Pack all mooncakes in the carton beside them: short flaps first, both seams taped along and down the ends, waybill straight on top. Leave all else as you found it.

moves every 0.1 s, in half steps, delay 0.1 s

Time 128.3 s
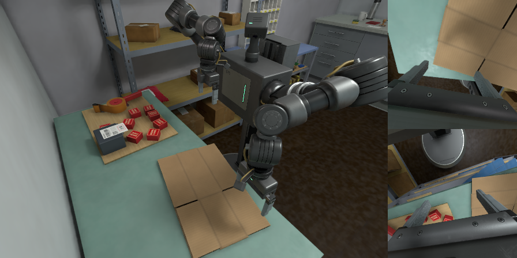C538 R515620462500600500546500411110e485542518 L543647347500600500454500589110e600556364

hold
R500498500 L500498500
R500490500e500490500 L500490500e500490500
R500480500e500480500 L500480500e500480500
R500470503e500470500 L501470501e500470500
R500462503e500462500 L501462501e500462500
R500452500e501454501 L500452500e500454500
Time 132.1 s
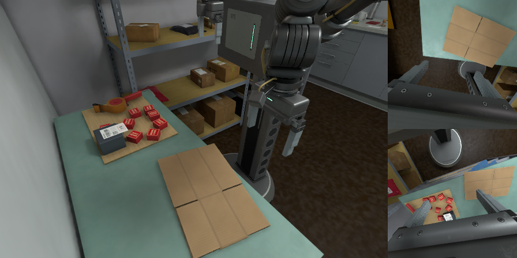C538 R515556462500600500546500411110e485478518 L543583346500600500454500589110e600492364

R500498500
B500500505
B500500512
B500500523
B500500532
R504500499 L504500499 B500500541
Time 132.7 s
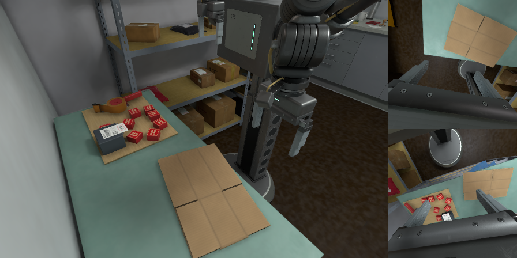C538 R516556460500600500548500412110e484478515 L548583346500600500451501587110e605491365

B500500549
L503498500 B500500556
R501498499 L503498500 B500500564
B500500570
B500500575
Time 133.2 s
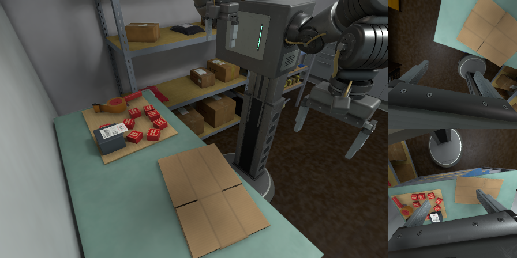C538 R526556449500600500563500423110e484478497 L578583342500600500436500577110e630491371

B500500578
L501500501 B500500581
B500500584
L500498503 B500500586
B500500586
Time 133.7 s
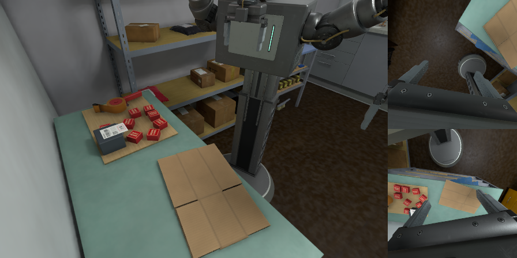C538 R544556435500600500583500444110e491478470 L625583348500600500417500556110e667492391

B500500585
B500500583
B500500580
B500500576
B500500572
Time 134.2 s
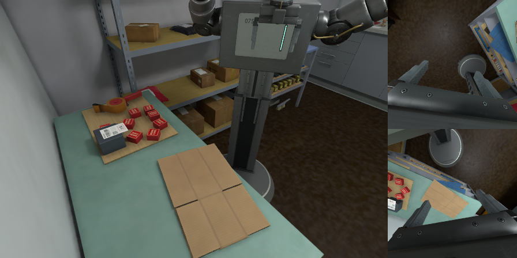C538 R567556427500600500596500471110e505478445 L670583368500600500404500528110e697492421

B500500565
B500500558
B500500551
B500500543
L496498498 B500500535
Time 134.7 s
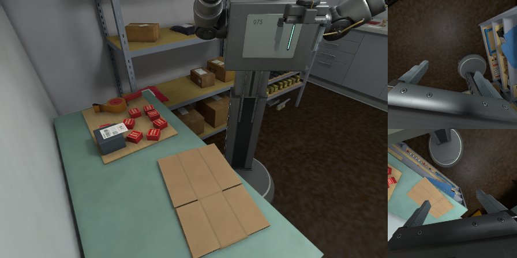C538 R585556426500600500600500494110e521478429 L699583392500600500400500506110e713492450

R497500500 B500500525
L496500498 B500500516
R494500500 L496500498 B501500506
B509500501
B523500499
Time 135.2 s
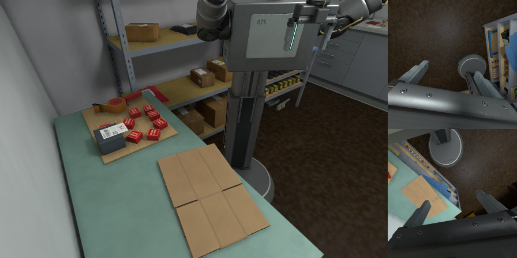C538 R592556427500600500600500502110e528478424 L708583402500600500400500497110e717491460

B539500500
B550500500
R502504482 B555500500
B552500499
B543500500
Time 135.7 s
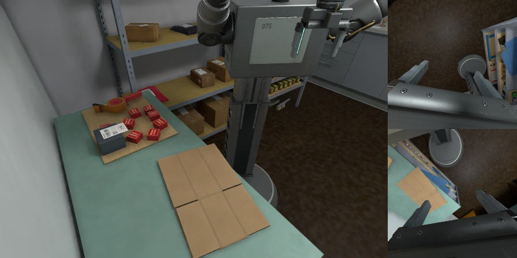C538 R592556406500600500600500502110e528478404 L708583381500600500400500497110e717491440

B529500500
B512500499
B501500494
B499500485
B500500474
